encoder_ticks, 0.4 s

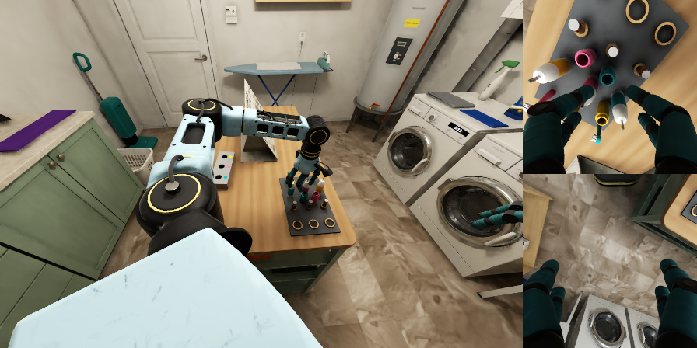R joints 108 12 -97 58 -73 97 135, 565 -71 287, 0 0 -100, 0 100 0, 112, tips 19 -66 131, 19 66 131, -19 66 131, -19 -66 131. L joints 88 73 -97 104 88 -82 36, 451 363 107, -1 0 -100, -99 -10 1, 36, tips 19 26 131, 19 -26 131, -19 -44 131, -19 44 131. Torso joints 754. Base. Head 59 45. Camera 96 71 596, 36 60 -71, 86 -52 0
3279,2186,944,2702,1213,3150,3588,112,19,-66,131,19,66,131,-19,66,131,-19,-66,131,3054,2882,941,3227,3045,1119,2461,36,19,26,131,19,-26,131,-19,-44,131,-19,44,131,754,0,0,2048,2717,2565

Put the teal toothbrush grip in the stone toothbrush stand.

3279,2186,944,2702,1213,3151,3588,112,19,-66,131,19,66,131,-19,66,131,-19,-66,131,3031,2863,936,3204,3032,1149,2355,35,19,26,131,19,-26,131,-19,-44,131,-19,44,131,754,0,0,2048,2717,2565
